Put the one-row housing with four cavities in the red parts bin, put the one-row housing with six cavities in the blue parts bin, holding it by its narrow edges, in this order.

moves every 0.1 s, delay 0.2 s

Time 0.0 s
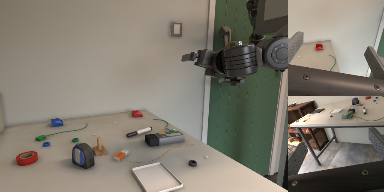C512 R627541559442507419419504558110e704487640 L548509435477507597594526521110e625465378

hold
R501500500
R503501499497502498500
R507502497493505495500e518504485
R513503496490509492500e530505474
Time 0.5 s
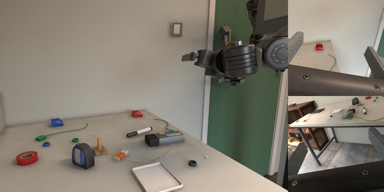C512 R627542559442507419419504559110e705487640 L548509435477507597594526521110e625465378

R518504496487512489500e538503466
R521505497485514488500e542501458
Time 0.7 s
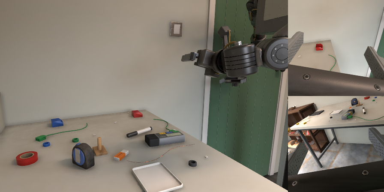C512 R629542558438505422422512562110e711488634 L548509435477507597594526521110e625465378

R524505499484516487500e545497452
R526506501484517487500e543493450
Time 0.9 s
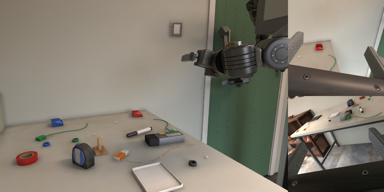C512 R633543557431503427430525567110e720488626 L548509435477507597594526521110e625465378

R526505502485516488500e538490452
R524504503487515490500e531489457
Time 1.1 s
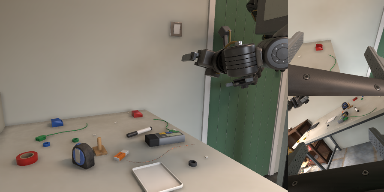C512 R638544557423502436442539571110e730487616 L548509435477507597594526521110e625465378

R519503503490512493500e523490466
R513502502494508496500e514493477
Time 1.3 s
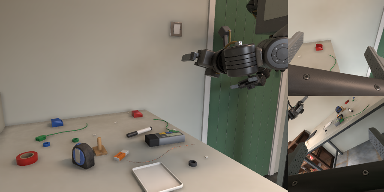C512 R644545558417503445454552572110e737484606 L548509435477507597594526521110e625465378

R506501501497503498500e506496489
hold
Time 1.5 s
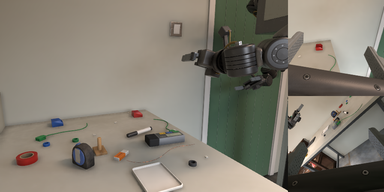C512 R648546558412503452462558572110e740483601 L548509435477507597594526521110e625465378

R499500501500500500500
hold
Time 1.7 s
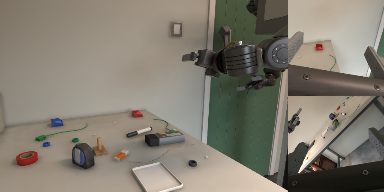C512 R649546559412504453464560572110e741482600 L548509435477507597594526521110e625465378

hold
B500500504
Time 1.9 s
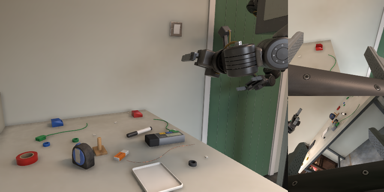C512 R648546559412504453464560572110e741482600 L548509435477507597594526521110e625465378

B500500516
B500500533
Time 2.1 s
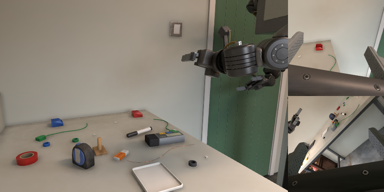C512 R648546559412504453464560572110e740482600 L548509435477507597594526521110e626465378

R500500499 L501500498 B500500547
B500500558
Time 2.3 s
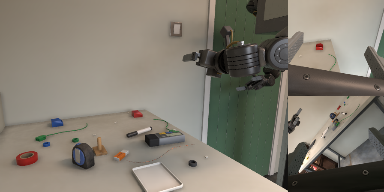C512 R647546557413504450462560571110e736482603 L550509431474507596594526524110e632465375

B500500565
L501500499 B500500569
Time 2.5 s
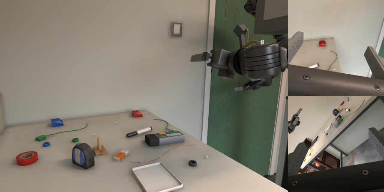C512 R643546554418504444456560567110e728482606 L557509420466507594591526531110e644465371

R499500500 B500500570
B500500565
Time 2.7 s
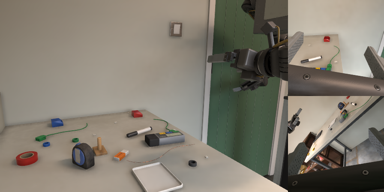C512 R640546548424504435450560563110e719482609 L567509406457507590588526540110e659465366

B500500556
B500500543
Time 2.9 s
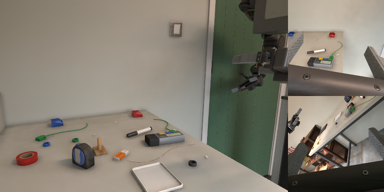C512 R636546543431504428443560557110e708483612 L580509394447507585583526549110e675465364

R500500501 L499500501 B500500530
L498500502 B500500514
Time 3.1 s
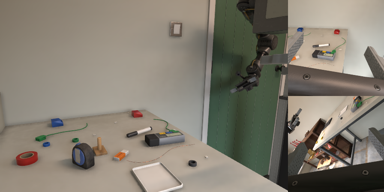C512 R634546538437504423439560552110e701483613 L589509385441507580579526556110e685465363

R500500502 B503500500
L498499502 B511500488
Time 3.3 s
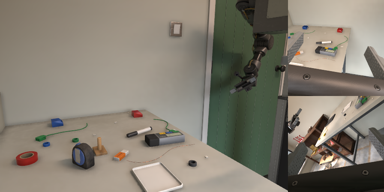C512 R633546536440504420437560550110e699482613 L594509381438507578577526559110e689465363

L498500500 B520500478
L496502499 B529499469
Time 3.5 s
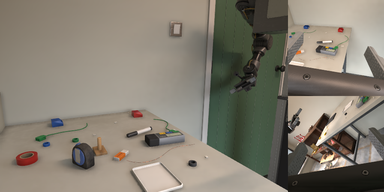C512 R633546536440503420437560550110e699482612 L593509382438507578577527558110e685465362

B537499460
B544498453
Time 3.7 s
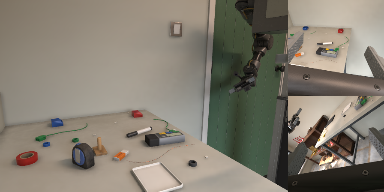C512 R630546536437503423439560552110e698482608 L584508383441507581579527555110e673465359

L497501500 B551497447
B557497441
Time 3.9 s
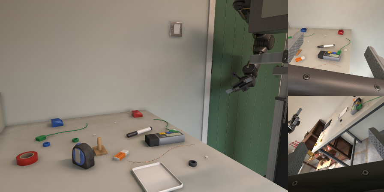C512 R623546535432504427443560556110e696482603 L568509386446507584582526550110e654465356

B562496437
L498501501 B565496432
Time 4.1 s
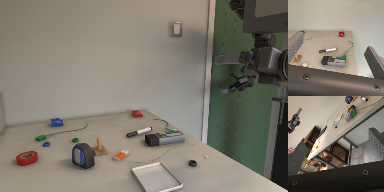C512 R615546535426503433448560561110e694482596 L547509392454507589586527543110e629465355

B568496430
R500500501 B570495428
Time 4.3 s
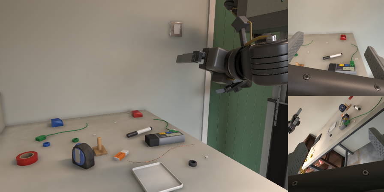C512 R606546536419503441454560566110e690482589 L524509400463507593590527534110e601465355

B570495426
B569495429
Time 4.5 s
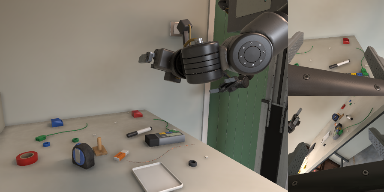C512 R596546538414504450462560571110e685482581 L499509411473507596593526524110e571465359

B565496434
B563496435
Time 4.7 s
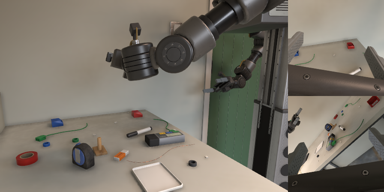C512 R586546541408504460470560574110e680482574 L475509427485507599596526513110e541465366

B558496439
B553497445
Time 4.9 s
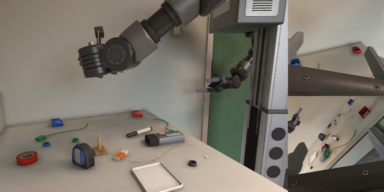C512 R577546545405504470478560577110e674482568 L455509442495507600596526503110e515465375

B545497455
L502499499 B538498462
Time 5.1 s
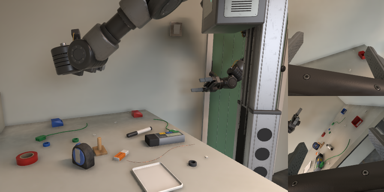C512 R569546550402504479485560579110e668482564 L439509459504507600596526494110e493465385

B530498470
B522499479
